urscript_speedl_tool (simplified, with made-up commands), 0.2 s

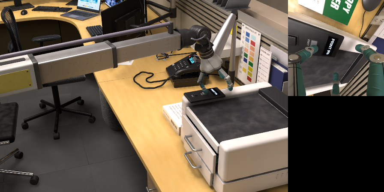R 287 733 1442, 36 93 6, 92 -37 13, 109, tips 0 -60 146, 55 32 147, -55 31 146. Camera 1019, -2 47 88, 100 4 0

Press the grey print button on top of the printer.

speedl(in_tool([0.001, 0.008, -0.009, 0.04, 0.00, 0.00]), a=5)
rq_move(55)
set_thumb([0.000, 0.000, 0.000])
set_index([0.000, 0.000, 0.000])
set_middle([0.000, 0.000, 0.000])
